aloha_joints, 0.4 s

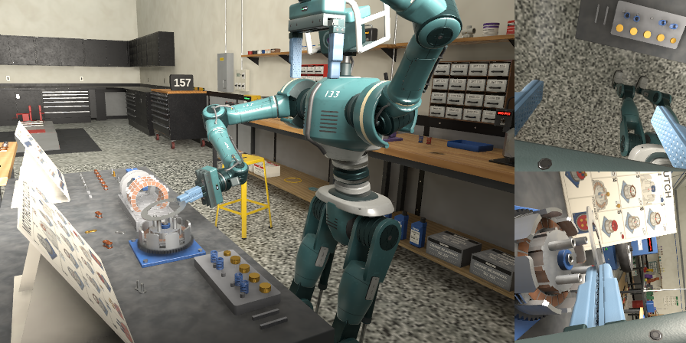R joints 81 22 -116 104 -13 -68 24, 565 -10 1011, 94 27 -22, 21 6 98, 1. L joints -22 137 35 67 130 -108 8, 435 408 1360, 0 0 -100, 0 -100 0, 110. Torso joints 477. Base. Camera 878 1043 1355, -45 -86 -23, -89 46 1
[-0.388, 2.394, 0.616, 1.177, 2.262, -1.887, 0.138, 1.00, 1.411, 0.390, -2.033, 1.810, -0.230, -1.188, 0.414, 0.01, 0.477, 0.000, 0.000, 0.000]

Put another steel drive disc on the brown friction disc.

[-0.388, 2.394, 0.616, 1.177, 2.262, -1.887, 0.138, 1.00, 1.406, 0.388, -2.035, 1.801, -0.228, -1.182, 0.411, 0.00, 0.477, 0.000, 0.000, 0.000]
